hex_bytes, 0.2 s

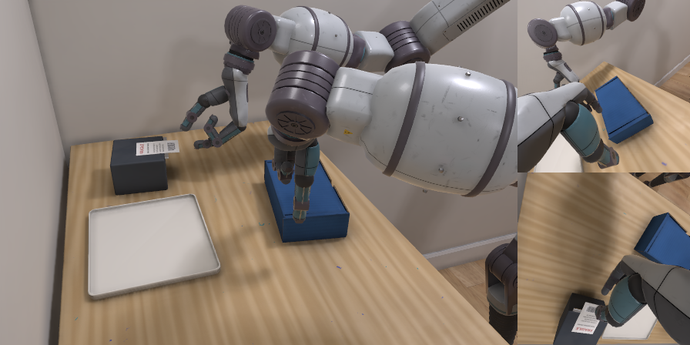R -136 421 886, -83 53 -18, 56 82 -15, 13, tips 21 35 153, 23 83 155, 9 54 93. L 60 416 646, -1 100 2, 14 2 -99, 61, tips 22 -2 153, 21 -113 154, 9 -54 93. Base. Camera 1321, 0 50 86, 100 -1 0

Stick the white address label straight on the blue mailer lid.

7C37F88FB800800800E278008008008008008008008008008008008008008008008728077CA7FD7FF853800800800800800800800
